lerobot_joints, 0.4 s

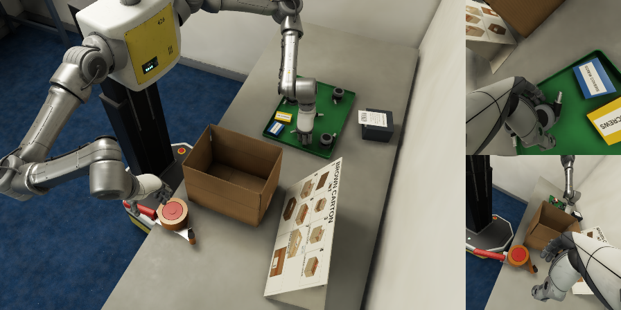R joints 16 72 7 121 105 -98 -42, 462 -423 1083, -2 -17 -98, 11 98 -17, 60, tips 12 13 134, 25 89 135, 6 89 136, -11 89 131. L joints 56 58 -84 103 59 -54 -4, 610 300 822, 0 49 -87, -40 80 46, 74, tips 11 -6 134, 25 -96 136, 6 -96 135, -11 -97 131. Torso joints 787. Base. Camera 964 -682 1992, -36 48 -80, 81 59 -1
{"right_j1.pos": 15.6, "right_j2.pos": 71.7, "right_j3.pos": 6.5, "right_j4.pos": 121.0, "right_j5.pos": 105.5, "right_j6.pos": -97.9, "right_j7.pos": -41.6, "right_grip.pos": 58, "right_thumb_x.pos": 12.4, "right_thumb_y.pos": 13.0, "right_thumb_z.pos": 133.9, "right_index_x.pos": 24.6, "right_index_y.pos": 89.0, "right_index_z.pos": 135.2, "right_middle_x.pos": 6.4, "right_middle_y.pos": 89.2, "right_middle_z.pos": 135.7, "right_ring_x.pos": -11.1, "right_ring_y.pos": 89.2, "right_ring_z.pos": 131.5, "left_j1.pos": 56.4, "left_j2.pos": 58.3, "left_j3.pos": -83.6, "left_j4.pos": 102.6, "left_j5.pos": 58.7, "left_j6.pos": -54.2, "left_j7.pos": -4.2, "left_grip.pos": 72, "left_thumb_x.pos": 11.2, "left_thumb_y.pos": -5.8, "left_thumb_z.pos": 134.0, "left_index_x.pos": 24.9, "left_index_y.pos": -96.1, "left_index_z.pos": 135.7, "left_middle_x.pos": 6.2, "left_middle_y.pos": -96.4, "left_middle_z.pos": 135.1, "left_ring_x.pos": -11.3, "left_ring_y.pos": -96.8, "left_ring_z.pos": 131.1, "t1.pos": 786.6, "forward.pos": 0.0, "left.pos": 0.0, "turn_left.pos": 0.0}

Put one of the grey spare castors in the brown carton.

{"right_j1.pos": 15.7, "right_j2.pos": 71.7, "right_j3.pos": 6.5, "right_j4.pos": 121.0, "right_j5.pos": 105.5, "right_j6.pos": -97.9, "right_j7.pos": -41.6, "right_grip.pos": 58, "right_thumb_x.pos": 12.9, "right_thumb_y.pos": 13.0, "right_thumb_z.pos": 133.9, "right_index_x.pos": 24.5, "right_index_y.pos": 88.9, "right_index_z.pos": 135.2, "right_middle_x.pos": 6.4, "right_middle_y.pos": 89.6, "right_middle_z.pos": 135.8, "right_ring_x.pos": -11.1, "right_ring_y.pos": 89.0, "right_ring_z.pos": 131.5, "left_j1.pos": 56.3, "left_j2.pos": 58.3, "left_j3.pos": -83.6, "left_j4.pos": 102.6, "left_j5.pos": 58.5, "left_j6.pos": -54.1, "left_j7.pos": -4.2, "left_grip.pos": 59, "left_thumb_x.pos": 12.3, "left_thumb_y.pos": -13.5, "left_thumb_z.pos": 134.0, "left_index_x.pos": 24.8, "left_index_y.pos": -88.7, "left_index_z.pos": 135.7, "left_middle_x.pos": 6.2, "left_middle_y.pos": -87.5, "left_middle_z.pos": 135.1, "left_ring_x.pos": -11.3, "left_ring_y.pos": -87.8, "left_ring_z.pos": 131.1, "t1.pos": 786.5, "forward.pos": 0.1, "left.pos": -0.2, "turn_left.pos": 0.0}
